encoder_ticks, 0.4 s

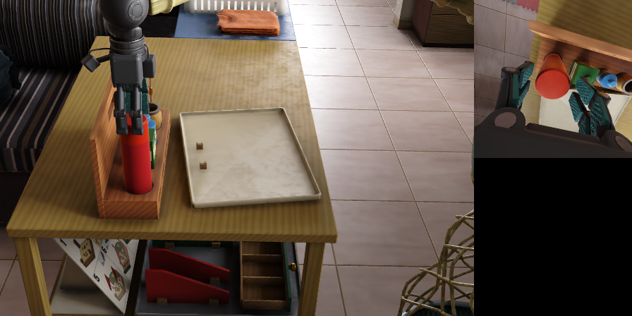R joints 107 -1 70 56 116 83 43, 888 184 221, 0 0 -100, 17 -98 0, 72. Torso joints 591. Camera 502 1185 838, 14 -82 -56, -98 -19 3
3262,2033,2839,2685,3364,2994,2533,72,591

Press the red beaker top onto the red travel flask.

3301,2026,2862,2651,3385,3048,2515,72,591
